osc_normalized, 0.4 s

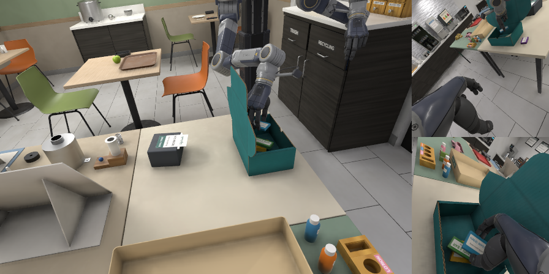R 659 -291 895, 1 -1 -100, 64 -76 2, 40, tips 15 12 124, 23 67 126, 6 67 126, -10 43 56, -22 42 51. L 423 220 1000, 0 0 -100, -87 50 0, 70, tips 15 -4 125, 24 -89 126, 6 -89 125, -10 -40 66, -21 -40 59. Base. Camera 1343 -591 1363, -81 12 -57, 22 97 -11

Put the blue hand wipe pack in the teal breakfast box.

[0.005, -0.012, -0.279, 0.000, 0.000, 0.000, 0.48, 0.000, 0.000, 0.000, 0.000, 0.000, 0.000, 0.000, 0.000, 0.000, 0.000, 0.000, 0.000, 0.000, 0.000, 0.000, 0.000, 0.000, 0.000, 0.000, 0.000, 0.000, -0.46, 0.000, 0.000, 0.000, 0.000, 0.000, 0.000, 0.000, 0.000, 0.000, 0.000, 0.000, 0.000, 0.000, 0.000, 0.000, 0.000, 0.000, 0.000]
